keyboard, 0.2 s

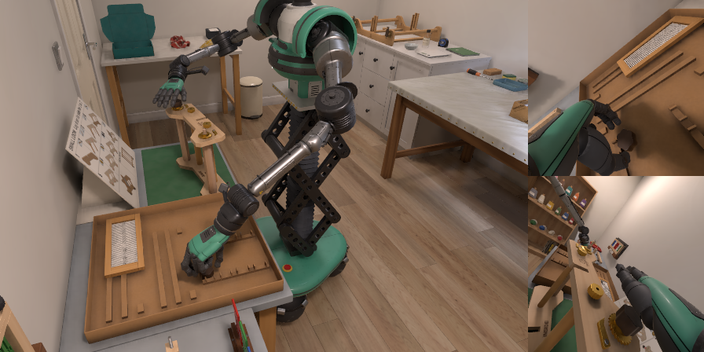R -311 525 1224, -1 89 -46, -3 -46 -89, 30, tips 55 104 74, 27 144 97, 4 154 101, -17 145 98, -40 124 85. L -152 710 672, 0 100 1, 93 -1 37, 45, tips 15 -17 124, 23 -77 125, 7 -77 125, -10 -40 66, -21 -39 60. Base. Camera 750, 0 54 84, 100 0 0

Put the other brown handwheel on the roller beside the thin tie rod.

L> f12
